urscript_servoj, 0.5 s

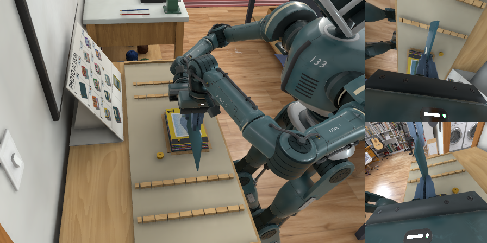R joints 44 49 -56 104 -55 43 -68, 449 -50 156, 8 96 -26, 100 -9 0, 3. L joints 93 23 -82 93 94 -98 -24, 459 56 213, 0 -1 -100, 100 -9 0, 3. Torso joints 420. Base. Camera 698 691 884, -21 -69 -70, -97 25 5
servoj([0.7602, 0.8502, -0.9763, 1.8102, -0.9548, 0.7559, -1.1939]) # right
rq_move(248) # right
servoj([1.6248, 0.4008, -1.4352, 1.6303, 1.6333, -1.7144, -0.4229]) # left
rq_move(247) # left
set_torso([0.420])
set_base([0.000, 0.000, 0.0000])

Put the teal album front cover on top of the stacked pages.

servoj([0.7603, 0.8501, -0.9763, 1.8098, -0.9539, 0.7573, -1.1940]) # right
rq_move(255) # right
servoj([1.6246, 0.3999, -1.4351, 1.6281, 1.6327, -1.7145, -0.4243]) # left
rq_move(185) # left
set_base([0.000, 0.000, 0.0001])
